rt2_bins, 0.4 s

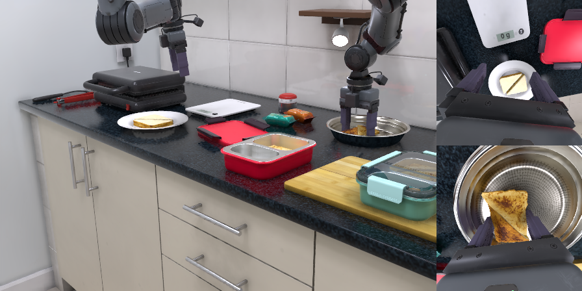R 494 -260 878, 3 -2 -100, -34 -94 0, 68. L 470 295 1028, 10 -8 -99, -72 -69 -2, 94. Base. Camera -899 -529 1284, 85 43 -31, 45 -89 -3

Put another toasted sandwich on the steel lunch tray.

0 128 128 152 128 128 128 74 128 128 128 128 128 128 0 128 128 128
